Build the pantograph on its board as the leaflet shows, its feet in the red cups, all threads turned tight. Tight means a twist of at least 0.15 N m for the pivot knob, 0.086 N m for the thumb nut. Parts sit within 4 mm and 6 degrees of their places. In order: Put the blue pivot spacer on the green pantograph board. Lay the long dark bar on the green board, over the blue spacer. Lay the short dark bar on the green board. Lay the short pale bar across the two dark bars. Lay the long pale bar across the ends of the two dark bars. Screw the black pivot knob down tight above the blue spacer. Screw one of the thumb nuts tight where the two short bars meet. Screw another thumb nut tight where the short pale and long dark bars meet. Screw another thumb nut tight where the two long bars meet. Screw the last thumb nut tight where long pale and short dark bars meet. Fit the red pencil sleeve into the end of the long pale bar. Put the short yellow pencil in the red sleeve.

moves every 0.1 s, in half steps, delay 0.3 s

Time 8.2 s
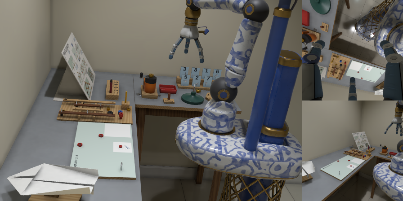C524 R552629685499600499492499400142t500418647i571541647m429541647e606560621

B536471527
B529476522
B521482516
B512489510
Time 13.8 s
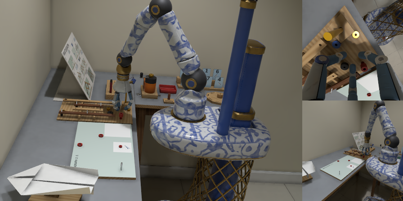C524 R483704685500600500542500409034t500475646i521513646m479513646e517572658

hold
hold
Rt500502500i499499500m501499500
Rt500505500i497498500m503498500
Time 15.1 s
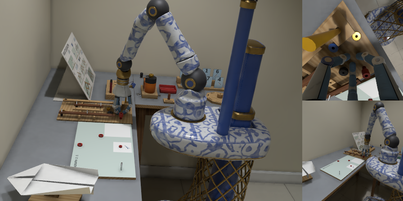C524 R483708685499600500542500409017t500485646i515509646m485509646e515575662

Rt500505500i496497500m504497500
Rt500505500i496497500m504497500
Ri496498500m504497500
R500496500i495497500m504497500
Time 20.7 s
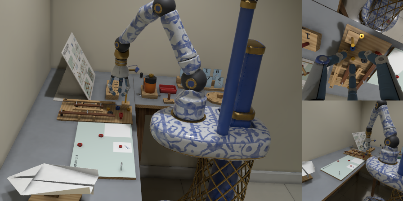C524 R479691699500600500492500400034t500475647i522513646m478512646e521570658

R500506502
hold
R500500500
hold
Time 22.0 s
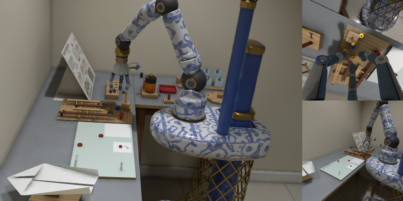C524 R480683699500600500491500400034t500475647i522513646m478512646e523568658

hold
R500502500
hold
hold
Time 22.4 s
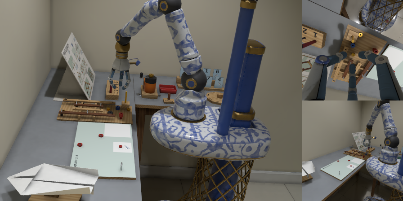C524 R480680699500600500491500400034t500475647i522513646m478512646e526567656

R500506498
R500516498
R500542500
R500566502
R502570502e459526515
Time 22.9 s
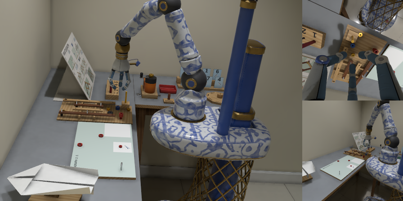C524 R480681698500600500491500400034t500475647i522513646m478512646e526567656

R502556500
R500534498
R500518500
hold
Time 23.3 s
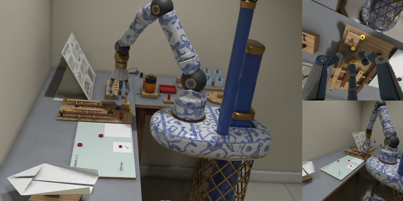C524 R480694699500600500491500400034t500475647i522513646m478512646e519571659

hold
R500500500
hold
R500496500
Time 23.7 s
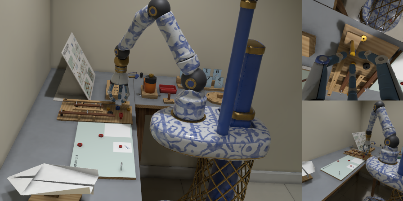C524 R480698699500600500491500400034t500475647i522513646m478512646e516574661

R500482500
R500466500
R500438500
R500420500
R500430500
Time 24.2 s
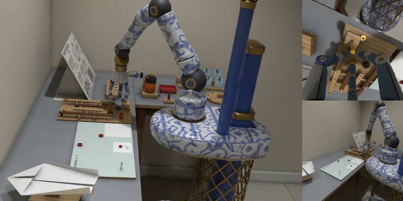C524 R480695699500600500491500400034t500475647i522513646m478512646e517573660

R500454500
hold
R500500500
hold
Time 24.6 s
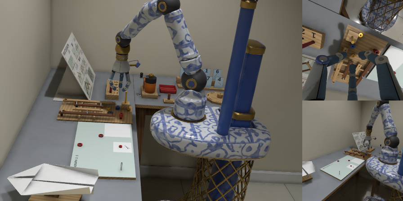C524 R480681699500600500491500400034t500475647i522513646m478512646e525567656

hold
hold
R500512500
R500528500
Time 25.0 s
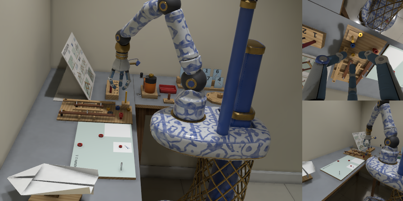C524 R480680699500600500491500400034t500475647i522513646m478512646e526567656

R500540500
R500548500
R500554498500500502500
R500556498
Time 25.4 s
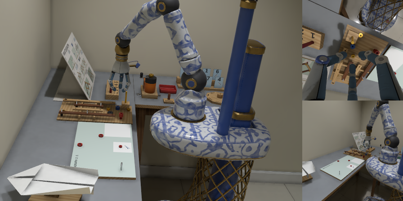C524 R480684699500600500491500400034t500475647i522513646m478512646e524568657

R500554500
R498552500
R498546500e471522514
R500540500e475520512
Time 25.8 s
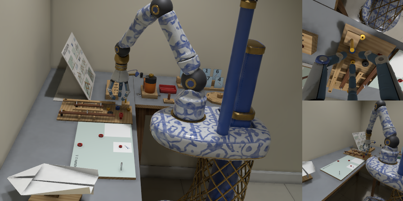C524 R480696698500600500491500400034t500475647i522513646m478512646e518572660

R500534500e481518511
R502526500e487514509
R500512500
hold
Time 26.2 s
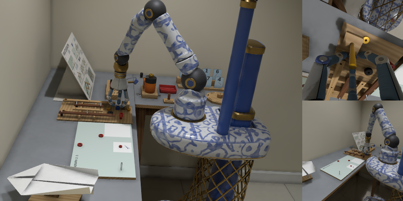C524 R479706698500600500491500400034t500475647i522513646m478512646e512577664

R500500500
Rt500503500i498499500m502499500
Rt500505500i496498500m504498500
Rt500505500i496498500m504498500
Rt500505500i496498500m504498500
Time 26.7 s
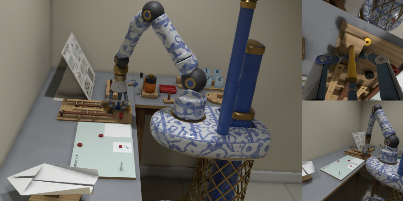C524 R479708698499600500491500400034t500475647i522513646m478512646e510579665

Rt500505500i496498500m504498500
Rt500505500i496498500m504498500
Rt500505500i496497500m504498500
Rt500501500i500499500m501500500
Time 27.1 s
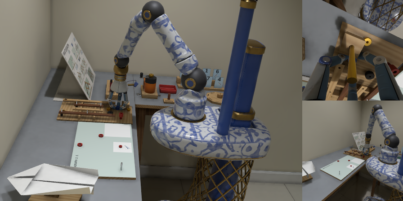C524 R479708698499600500491500400023t500482647i517510646m482510647e510579665

Rt500503498i496497497m505497497
Rt500507496i491495495m509495495
R500498500t500509495i488494494m511494494
R500482500i489494495
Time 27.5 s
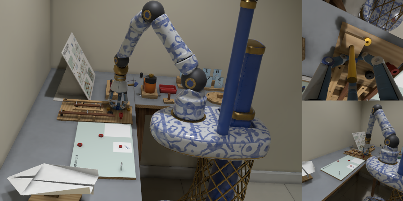C524 R479708698499600500491500400019t500485647i516509647m484509647e510579665

R500466500
R502454500t500507497
R500454500
R498466500
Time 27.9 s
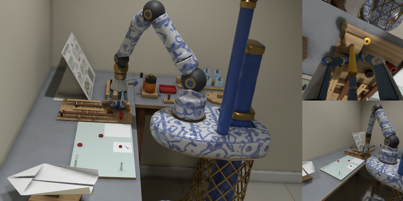C524 R479706698499600500491500400016t500486646i515509646m486508646e511578664

R500482500
hold
R500498500
hold
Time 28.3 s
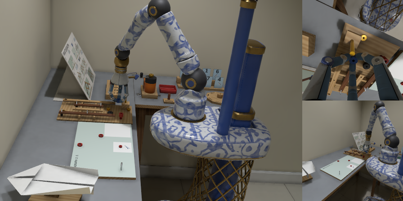C524 R479698698499600500491500400016t500486646i515509646m486508646e516574661

hold
R501488492
R501478480500502500500
R506478448500506500500
R508486418500510500500
R509492398500512500500
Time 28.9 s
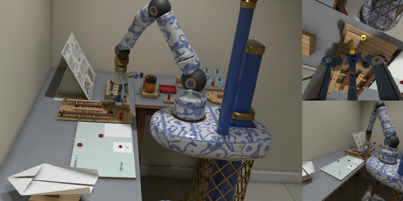C524 R479696698499600500491500400016t500486646i515509646m486508646e517573660

R509498392498514500500
R510500390498514500500
R510500390498514500500
R510498390498514498500
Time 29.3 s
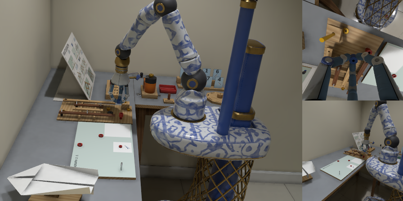C524 R481693682499600500485500401016t500486646i515509646m486508646e522568652

R509500392500516498500
R510500390500516500500
R512500389498516500500e519496455
R510498390498516500500e517498455
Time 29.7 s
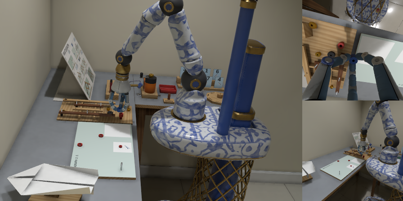C524 R483693659499600500474500403016t500486646i515509646m486508646e527565642

R510498390498516500500e513500459
R510500390498516500500
R510500390498516500500
R510500390498516500500
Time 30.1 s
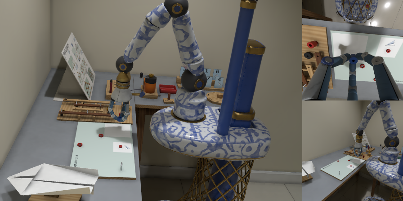C524 R485693635500600501463501407016t500486646i515509646m486508646e531564632

R512500391498516500500
R512500391498516500500
R510500390498516500500
R510500390498514500500
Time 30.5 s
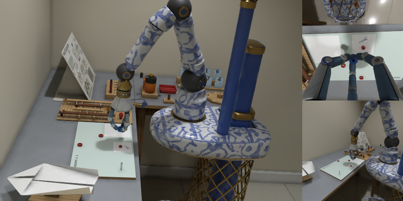C524 R488693611500600501452501412016t500486646i515509646m486508646e533565622

R510500390498514500500
R509500394498512500500i489493494m510496495
R511500403498510500500e512522449
R507502424498508502500
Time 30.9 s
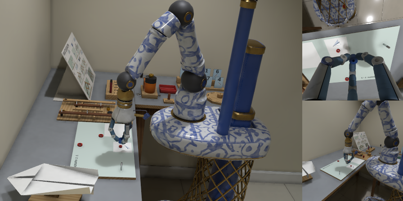C524 R490693587500600501442501418016t500486646i515509646m486508646e534568611

R505506450498506502500
R502506474498504500500
R501506490
R500504498
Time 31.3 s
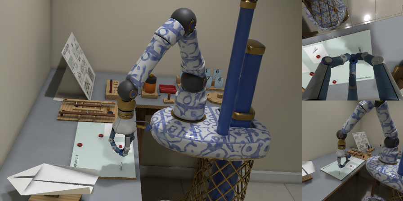C524 R492693567500600501436500423016t500486646i515509646m486508646e536572601

hold
hold
R502508498
R502516496
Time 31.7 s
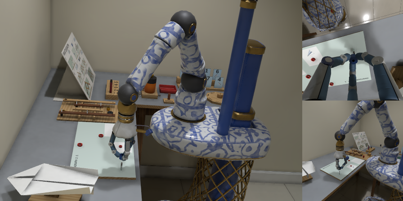C524 R492695563500600500434500425016t500486646i515509646m486508646e536574598

R500518496
R500516498
R500514502
R500510502
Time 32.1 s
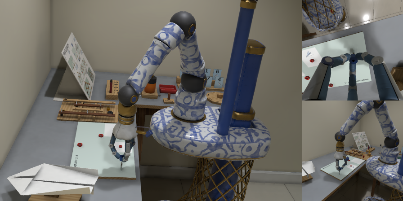C524 R493697563500600500435500424016t500486646i515509646m486508646e535575597

hold
hold
hold
R500508500
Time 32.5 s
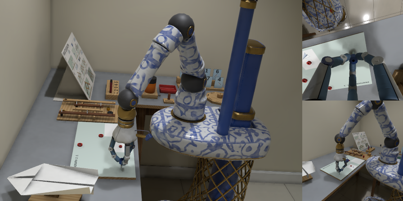C524 R493700563500600500435500424016t500486646i515509646m486508646e534576596

R500518500
R500526500
R502530500
R500524500
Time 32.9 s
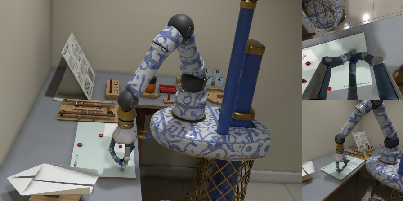C524 R493701563500600500435500424016t500486646i515509646m486508646e534576596

R500518502
R500508500498500500500
hold
hold
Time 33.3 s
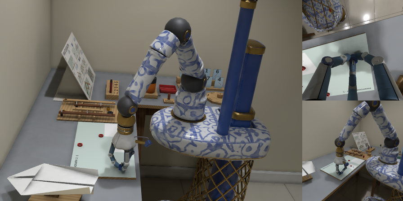C524 R493707563500600500434500424016t500486646i515509646m486508646e531579593

Rt500505498i491495496m507497497
Rt500502499i497498499m502499499
Rt500499500i501500500m499500500
Rt500499500i501501500m499501500
Rt500498500i501501500m499501500
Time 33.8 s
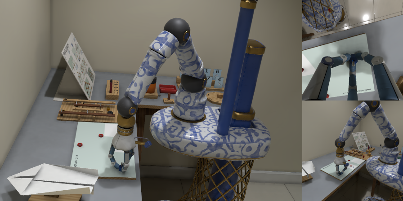C524 R493707563500600499434499424016t500486646i515509646m486508646e531580593

Rt500498500i502501500m498501500
Rt500493500i505503500m495503500
Rt500493500m495503500
Rt500494500
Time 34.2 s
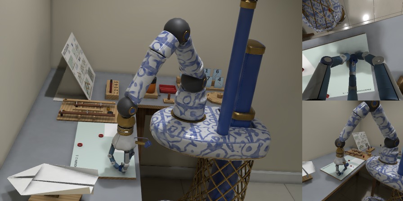C524 R493707563500600499434499424020t500484646i517510647m484509646e531580593

hold
hold
hold
R500486500
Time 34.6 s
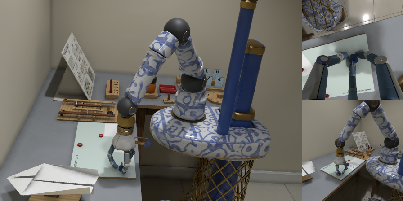C524 R493707563500600499434499424033t500476646i521512647m479512646e531580593

R500468502t500498500i502501500m498501500
R498444506500498500500
R493430516502496500500
R479446547502490500500
R465472578500484500500
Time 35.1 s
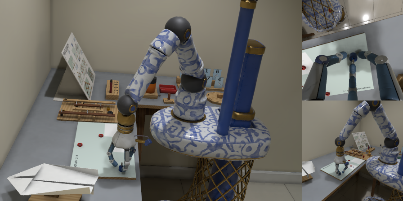C524 R493704563500600499434499425034t500475646i522513647m478512646e532578594

R453490597500482500500
R453498601502480500500
R453500601502480500500
R453500601500478500500e475496538
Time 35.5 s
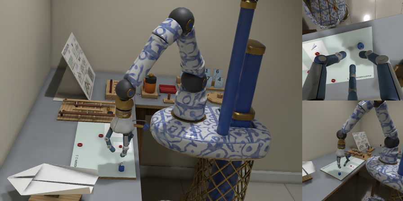C524 R488693572500600499440499420038t500473646i523514647m477513646e533571604

R453500601500478500500
R453500599502478500500
R453500601502476500500
R453500601502476500500
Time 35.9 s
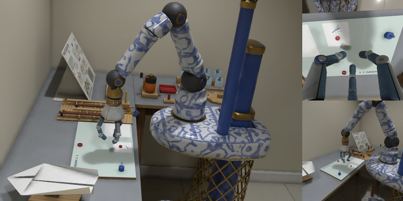C524 R478693594500600499453499412038t500473646i523514647m477513646e528569614

R455498601502476500500
R455500601502476500500
R453500601502478500500
R453500601500478500500
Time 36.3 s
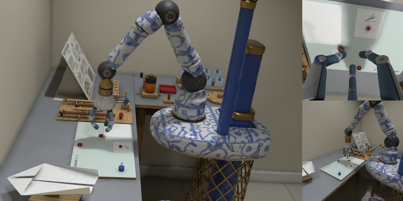C524 R468693616500600499469499405038t500473646i523514647m477513646e521570623

R455500599500478502500e469516540
R455500599502480502500
R455500595502480500500
R458500591502482500500
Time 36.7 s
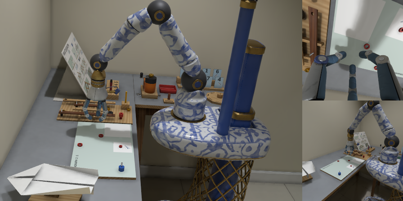C524 R458693638501600499486499401038t500473646i523514647m477513646e514573634

R469502570500488502500
R479506547500492502500
R488506525
R495506510
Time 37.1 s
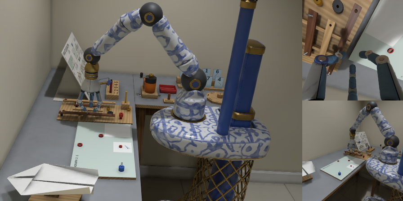C524 R448693659500600500501500400038t500473646i523514647m477513646e507577643

hold
R500500500
hold
hold
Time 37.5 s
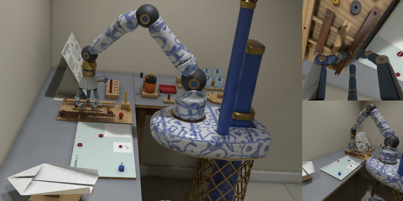C524 R445694665500600500505500400038t500473646i523514647m477513646e504580647

R500514500
R500526500
R500536498
R500538498
R500534500
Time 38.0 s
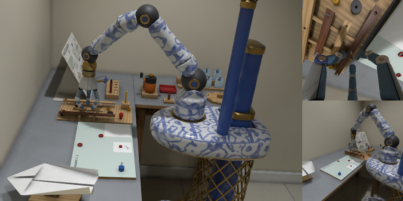C524 R445695665499600500505500400038t500473646i523514647m477513646e504580647

R500526500
R502514500
hold
hold
